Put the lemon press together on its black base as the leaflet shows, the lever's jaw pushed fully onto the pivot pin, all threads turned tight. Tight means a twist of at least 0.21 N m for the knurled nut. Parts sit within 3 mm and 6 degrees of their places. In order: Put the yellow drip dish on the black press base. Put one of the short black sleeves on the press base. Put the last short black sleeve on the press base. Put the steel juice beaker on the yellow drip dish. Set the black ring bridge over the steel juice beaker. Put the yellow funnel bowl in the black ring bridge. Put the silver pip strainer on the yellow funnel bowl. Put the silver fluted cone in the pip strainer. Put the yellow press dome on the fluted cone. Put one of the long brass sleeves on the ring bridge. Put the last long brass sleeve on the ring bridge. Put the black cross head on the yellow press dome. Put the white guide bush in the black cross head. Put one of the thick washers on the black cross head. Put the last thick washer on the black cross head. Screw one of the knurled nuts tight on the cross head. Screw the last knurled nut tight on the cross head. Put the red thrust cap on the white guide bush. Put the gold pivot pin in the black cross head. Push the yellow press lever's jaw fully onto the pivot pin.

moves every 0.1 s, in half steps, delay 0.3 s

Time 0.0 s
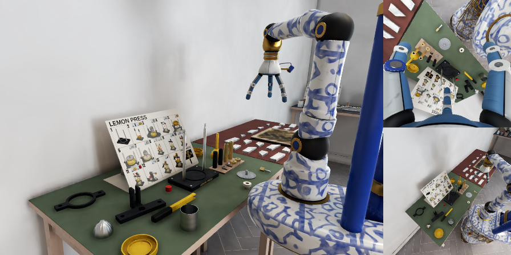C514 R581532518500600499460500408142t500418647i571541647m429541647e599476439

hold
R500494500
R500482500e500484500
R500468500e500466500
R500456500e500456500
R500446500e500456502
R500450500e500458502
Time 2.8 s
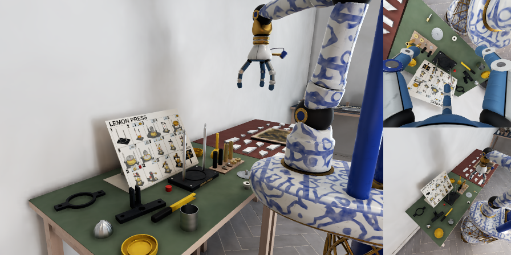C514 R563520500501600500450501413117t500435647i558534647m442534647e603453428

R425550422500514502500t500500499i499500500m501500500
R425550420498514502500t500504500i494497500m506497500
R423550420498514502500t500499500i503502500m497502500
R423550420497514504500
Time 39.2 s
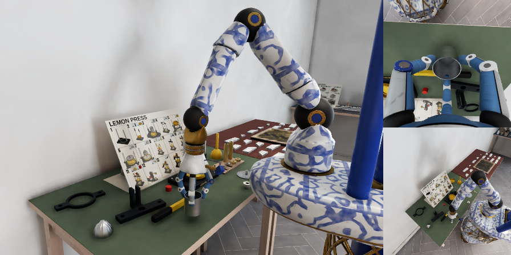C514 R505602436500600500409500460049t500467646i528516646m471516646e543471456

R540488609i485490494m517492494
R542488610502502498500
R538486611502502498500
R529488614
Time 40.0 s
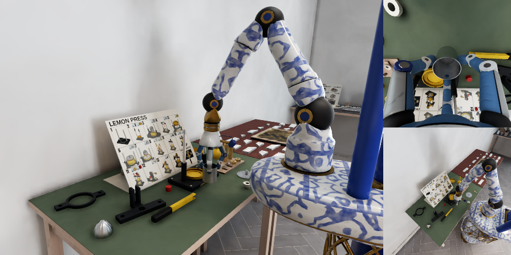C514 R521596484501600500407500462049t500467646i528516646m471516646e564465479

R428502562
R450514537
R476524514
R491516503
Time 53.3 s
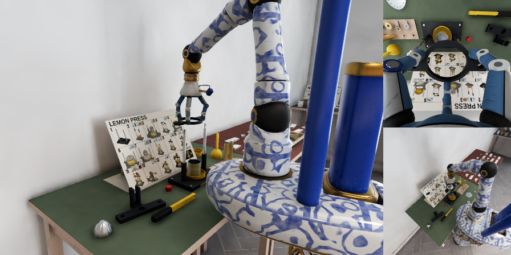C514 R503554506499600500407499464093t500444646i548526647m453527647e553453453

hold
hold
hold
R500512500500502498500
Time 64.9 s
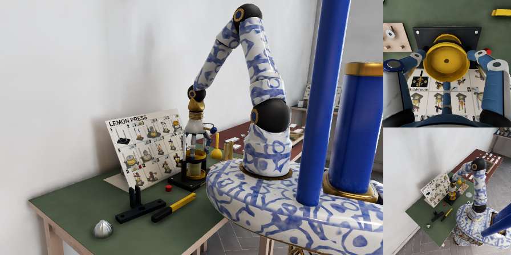C514 R506592507500600501407500464087t500447646i544525646m455525647e546463477

R500498502t500499500i500501500m499500500
R500496502t500499500i501501500m499501500
R500494500t500498500i501501500m499501500e508500503
R500486498t500498500i502501500m498501500
R500480500t500496500i505503500m496503500
R500484500t500498500
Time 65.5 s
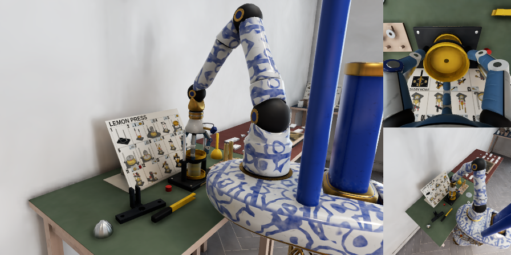C514 R506591507500600501407500464091t500445646i545526646m453526647e546463477

hold
hold
hold
R504478503t500508500i495497500m505497500
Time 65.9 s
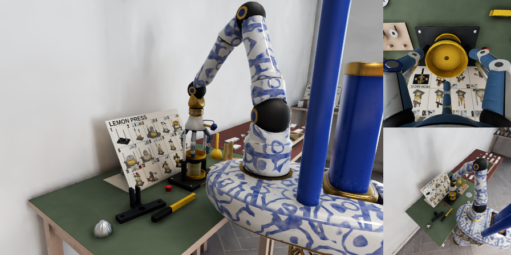C514 R506588507500600501407500464098t500442647i549528646m450528647e548462476

R511458510t500513500i490494500m510495500
R536456532t500512500i489494500m510494500
R560466558498502500500i489494500m510494500
R579484577t500508500i489494500m510494500
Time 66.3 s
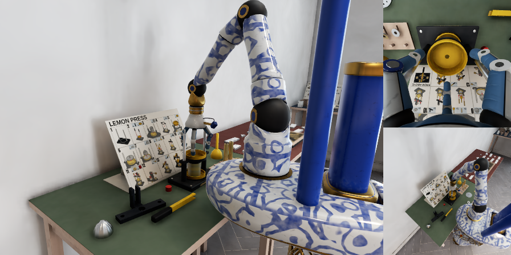C514 R507585508500600501407500464093t500446647i548527646m452528647e549461474

R589500582500504500500t500511500i490494500m510494500
R596514575t500512500i490494500m511494500
R602526562t500512500i490494500m511494500
R604544534500502498500t500512500i490494500m511494500
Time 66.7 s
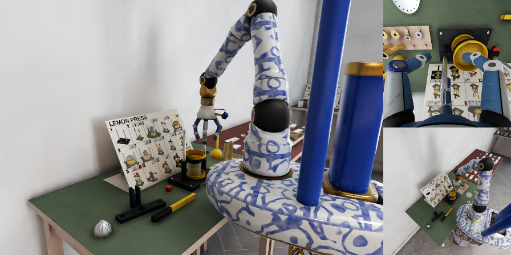C514 R521579521499600500406499465065t500459647i534520647m465520647e556460473

R603560503500504498500t500503499i497498499m503498499
R597570476t500509497i488493495m512493495
R591574459502502498500t500504500i496498500m504498500
R582572456t500506499i493496498m507496498
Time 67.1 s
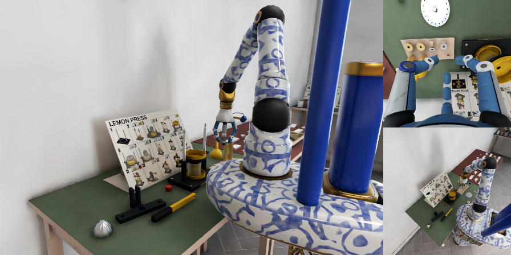C514 R543587531499600500406499467036t500474647i523513647m477513647e565464480

R571564460500502498500t500498501i503502502m497502502
R544554474t500502500i498499500m502499500
R520542489t500508497i490495496m510494496
R507522497t500501500i499500500m501499500
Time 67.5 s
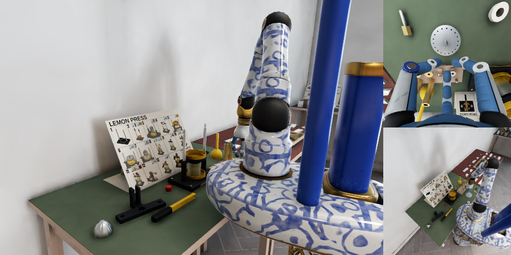C514 R562603523499600500405500468022t500480645i516509645m484509645e572467484

R502506500500500500500t500497502i505503502m496502502
Rm493504503
Ri504502502
R498498500t500499500
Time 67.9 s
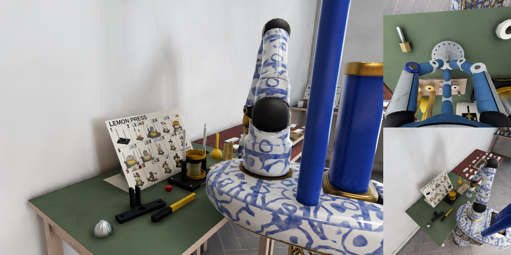C514 R566610521500600500405500468015t500482645i513508644m487507644e574472490

hold
hold
hold
R498514500t500505500i496497500m504498500
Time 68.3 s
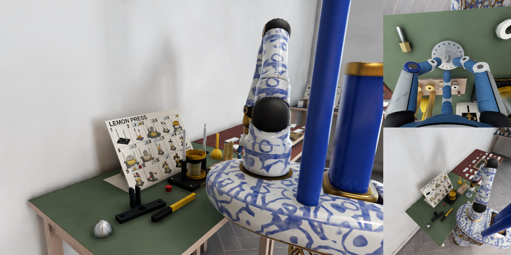C514 R566610521500600500405500468026t500479647i519511647m482510646e575472490

R498528500
R498532500t500505500i495497500m504498500
R498526500t500505500i495498500m504498500
R500514498t500505500i495498500m504498500
Rt500505500i495497500m504498500
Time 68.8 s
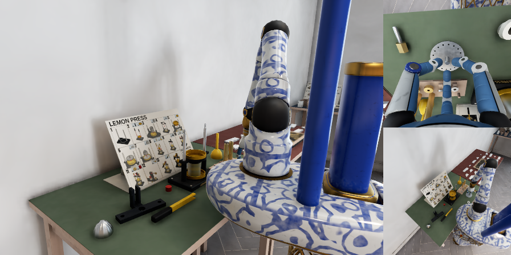C514 R566613521500600500405500468020t500482647i516509647m484509646e574474492

Rt500505500i495497500m504497500
R500500500t500499500i499499499m504497500
Rt500504498i494496496m505497497
Rt500508495i489493493m510495494
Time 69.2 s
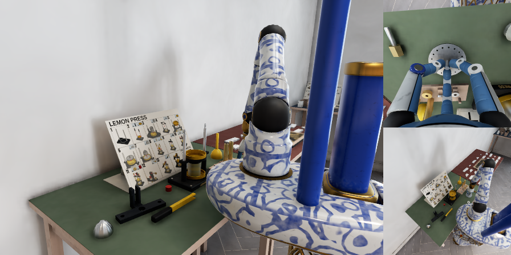C514 R566616520500600500405500468010t500488647i511507647m488507647e573476495

R500498500
R500486500t500508496
R500474500m508495495
R500470500
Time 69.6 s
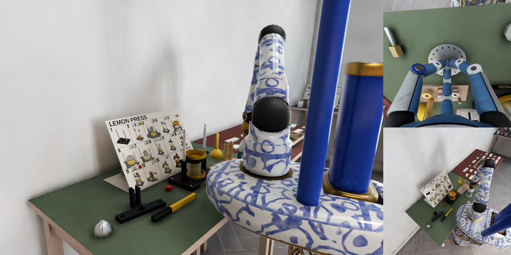C514 R566617520500600500405500468007t500489646i510506647m490506646e573476495

R500474500m509495494
R500484500t500509496i488493493m511494494
Rt500510495i487492492m512493493
Rt500511495i486491492
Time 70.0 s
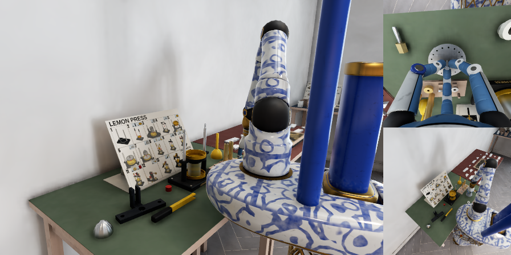C514 R566611520500600500405500468007t500489646i510506647m490506646e574473491

hold
R498496500
R494482497
R487464490
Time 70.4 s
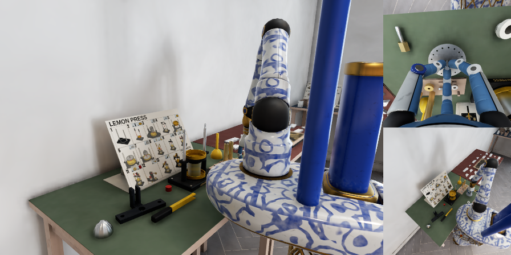C514 R566610520500600500405500468006t500489646i510506647m490506646e574472490

R466452473498498498500
R440448456
R421446446498498500500
R416446441498496502500
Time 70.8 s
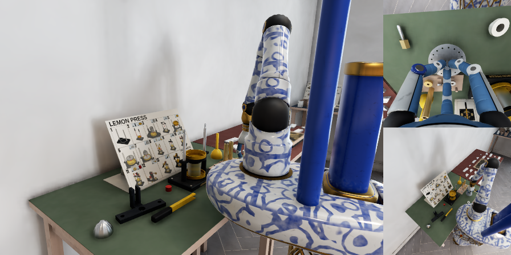C514 R564605519500600500405500468006t500489646i510506647m490506646e574469486

R414448438i485493491m514494492
R412448440496496499500t500508495i484496491
R407448447
R403452461496498501500t500505497i483498491
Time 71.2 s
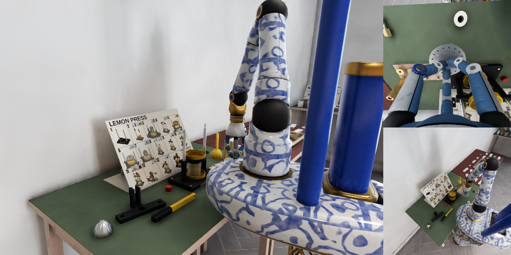C514 R547593507501600500406501466005t500492646i511502647m489505646e564460473

R396464490t500504498i483499492m515495492
R393476522498498502500
R404490548i483500492e482524566
R421500553m516496491
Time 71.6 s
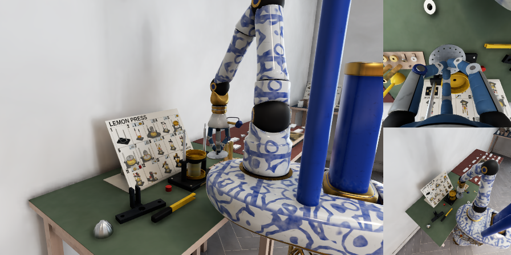C514 R527582497502600498407501464004t500493644i510502646m488505646e557455460

R452514537
R477524517t500503498m517496491
R493518507
Rt500502499i483499491
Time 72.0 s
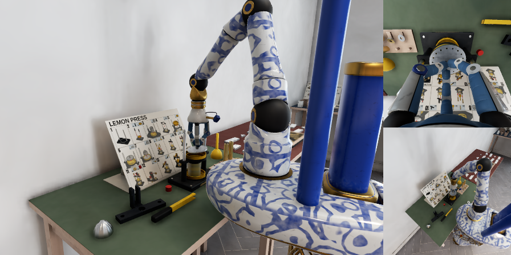C514 R508581506502600497407501464004t500494644i510504646m488505646e552459471

hold
Rt500500501i484500493m516498493
Rt500498501i487500494m514499493
hold
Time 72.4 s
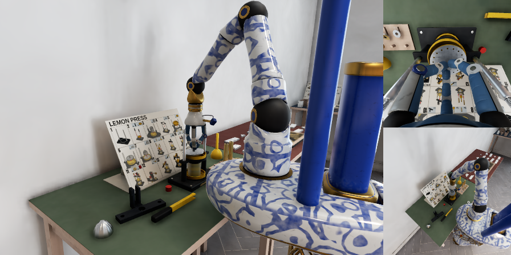C514 R506584508502600497407500464004t500493644i510504646m488505646e550462476

Rt500503498i490495495m511496495
Rt500503498i491496495m509497496
Rt500503498i489495494m511496495
R502500500500500502500
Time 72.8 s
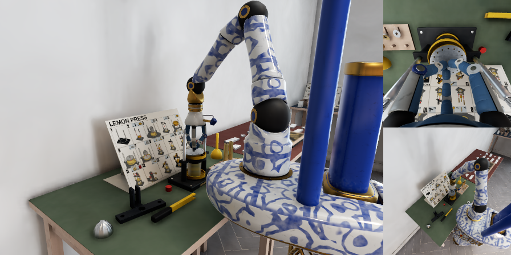C514 R506584508501600498407500464005t500492645i510505647m488505646e550462475

R506500501499500508500i489497495m511497495
R512500500500500514500
R512506500500500514500
R508512501498500510500
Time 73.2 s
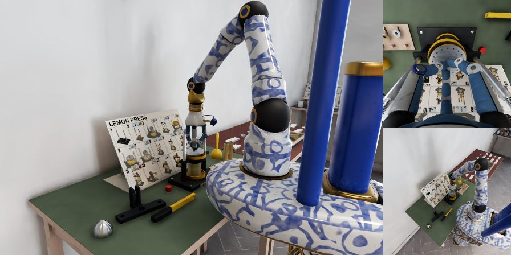C514 R506584508500600497407499464004t500493644i511503646m488504646e550462475

R502518500499500506500i488497494
R500520498
R500512498t500502499
Rt500503499i487497494m512497494
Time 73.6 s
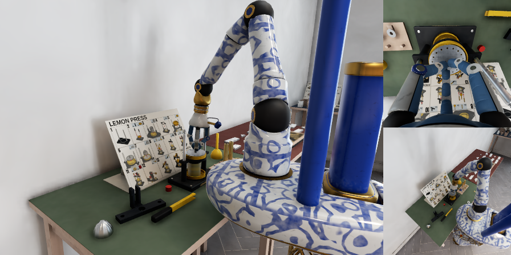C514 R508586508491600497407491464004t500493644i511504646m488504646e554461476

R500506500t500504498i486497493m514497493
Rt500505498i485496493m515496493
Rt500503499i489497495m512497495
R500504500t500501500i496499499m504499499
R500502500t500499500i501500500m499500500
Rt500498500i501501500m499501500
